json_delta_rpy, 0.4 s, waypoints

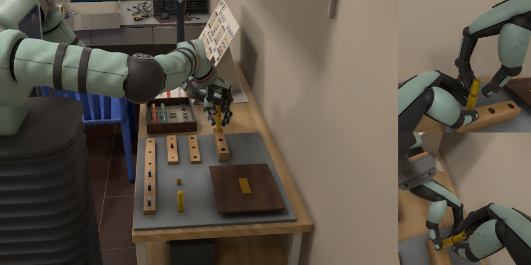R 551 42 108, 0 -2 -100, 87 49 -1, 12, tips 11 27 104, 20 52 105, 5 50 104. L 552 47 66, -1 -82 -57, -100 1 0, 16, tips 13 -25 104, 21 -55 106, 6 -54 105. Base. Camera 391 -1082 661, 8 87 -48, 100 -9 0

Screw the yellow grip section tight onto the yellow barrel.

{"right": {"position": {"x": 2.6, "y": -0.5, "z": 0.3}, "rotation": {"roll": 0.6, "pitch": 0.4, "yaw": 49.5}, "grip": 0.19, "thumb": {"thumb_x": 1.0, "thumb_y": -0.7, "thumb_z": 0.5}, "index": {"index_x": 0.0, "index_y": 0.7, "index_z": 0.0}, "middle": {"middle_x": 0.0, "middle_y": 3.4, "middle_z": 1.1}}, "left": {"position": {"x": 0.0, "y": 0.2, "z": -0.2}, "grip": 0.22, "thumb": {"thumb_x": 0.1, "thumb_y": 0.4, "thumb_z": 0.0}, "index": {"index_x": -1.0, "index_y": -0.6, "index_z": 0.0}, "middle": {"middle_x": 0.0, "middle_y": 0.4, "middle_z": 0.0}}}
